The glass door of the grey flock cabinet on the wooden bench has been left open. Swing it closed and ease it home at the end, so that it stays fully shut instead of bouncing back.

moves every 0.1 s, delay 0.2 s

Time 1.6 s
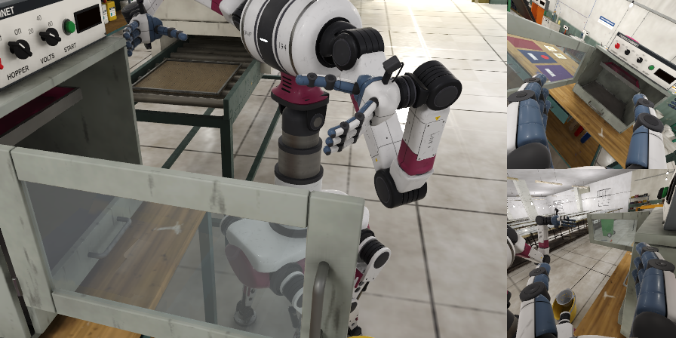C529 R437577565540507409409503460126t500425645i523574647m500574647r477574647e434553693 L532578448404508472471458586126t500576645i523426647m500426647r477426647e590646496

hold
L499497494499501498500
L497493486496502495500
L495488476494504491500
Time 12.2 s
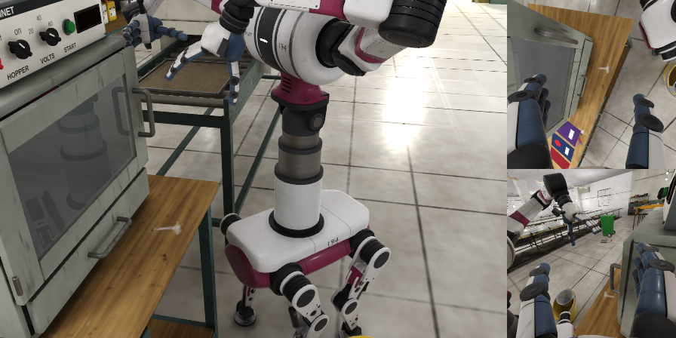C529 R437577565540507409409503460126t500425645i523574647m500574647r477574647e434553693 L474587507454588511589546501126t500576645i523426647m500426647r477426647e571541464

hold
hold
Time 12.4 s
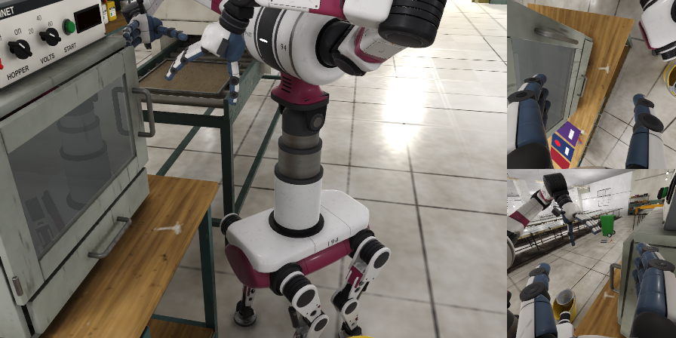C529 R437577565540507409409503460126t500425645i523574647m500574647r477574647e434553693 L474587507454588511589546501126t500576645i523426647m500426647r477426647e571541464

hold
hold
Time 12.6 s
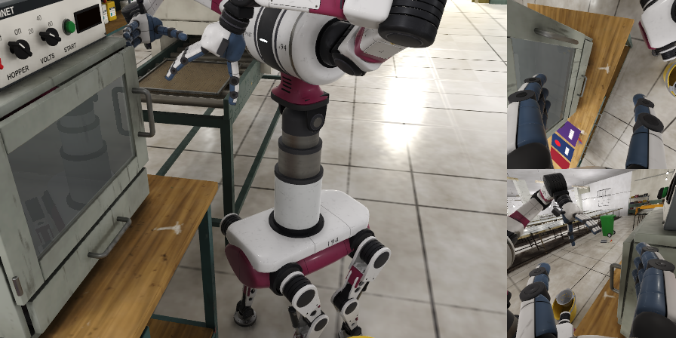C529 R437577565540507409409503460126t500425645i523574647m500574647r477574647e434553693 L474587507454588511589546501126t500576645i523426647m500426647r477426647e571541464

done
